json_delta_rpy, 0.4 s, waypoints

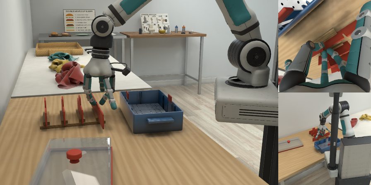R 562 175 946, 9 5 -99, 88 46 10, 14, tips 0 -16 147, 111 -36 131, 8 12 147, -8 11 147, -113 -36 129. Base. Camera 196 1197 1262, 20 -94 -26, -98 -21 0

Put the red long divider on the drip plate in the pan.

{"arm": {"position": {"x": 0.3, "y": 0.0, "z": -6.3}, "rotation": {"roll": 0.0, "pitch": -0.1, "yaw": 0.0}, "grip": 0.00, "thumb": {"thumb_x": 0.0, "thumb_y": 8.3, "thumb_z": -0.7}, "index": {"index_x": 2.5, "index_y": -1.1, "index_z": -2.5}, "middle": {"middle_x": -5.0, "middle_y": -7.3, "middle_z": 0.5}, "ring": {"ring_x": 5.2, "ring_y": -6.6, "ring_z": 1.5}, "little": {"little_x": -0.1, "little_y": -0.1, "little_z": 0.3}}, "base": {"forward": 0.1, "left": 0.0, "turn_left": 0.0}}
